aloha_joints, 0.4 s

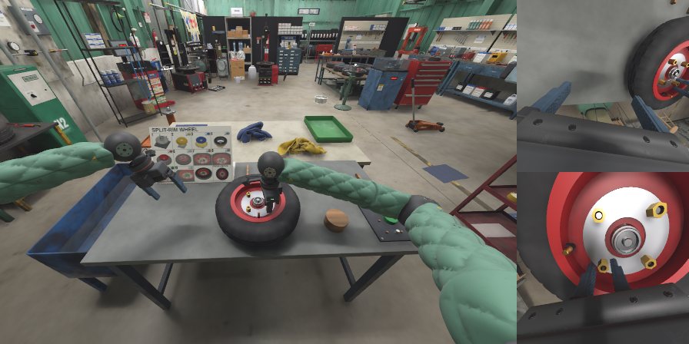R joints 58 36 -67 124 -111 105 162, 591 -62 885, 0 0 -100, 99 14 0, 27. L joints 74 72 -76 126 -83 76 48, 603 303 968, 0 -34 -94, -6 -94 34, 110. Torso joints 657. Base. Camera 147 -1 1427, 77 -4 -63, -5 -100 0
[1.292, 1.261, -1.335, 2.197, -1.451, 1.319, 0.841, 1.00, 1.007, 0.635, -1.176, 2.169, -1.937, 1.837, 2.822, 0.25, 0.657, 0.000, 0.000, 0.000]

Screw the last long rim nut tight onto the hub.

[1.292, 1.261, -1.335, 2.197, -1.451, 1.319, 0.841, 1.00, 1.070, 0.652, -1.245, 2.166, -1.905, 1.787, 2.167, 0.25, 0.657, 0.000, 0.000, 0.000]
